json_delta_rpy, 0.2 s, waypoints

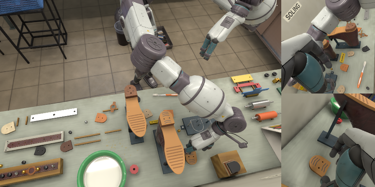R 920 -331 53, 15 -5 -99, -34 -94 -1, 35, tips 23 19 140, 23 96 142, 9 54 92. L 621 -128 373, -1 0 -100, -29 96 0, 31, tips 22 -32 153, 29 -83 155, 5 -84 154. Base. Camera 909 -685 909, -41 30 -86, 54 84 3

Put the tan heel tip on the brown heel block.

{"right": {"position": {"x": 7.3, "y": -16.5, "z": -20.0}, "rotation": {"roll": -0.6, "pitch": -0.7, "yaw": -5.7}, "thumb": {"thumb_x": -0.5, "thumb_y": 0.3, "thumb_z": 0.1}, "index": {"index_x": 0.3, "index_y": -0.1, "index_z": -0.8}, "middle": {"middle_x": 0.0, "middle_y": 0.0, "middle_z": 0.1}}, "left": {"position": {"x": -0.9, "y": 0.4, "z": 0.5}, "rotation": {"roll": 0.5, "pitch": -0.2, "yaw": 0.3}, "thumb": {"thumb_x": -0.1, "thumb_y": 1.0, "thumb_z": 0.1}, "index": {"index_x": 0.0, "index_y": 0.1, "index_z": 0.0}, "middle": {"middle_x": 0.3, "middle_y": -0.7, "middle_z": 0.2}}, "base": {"forward": -0.6, "left": -0.4, "turn_left": 0.0}}
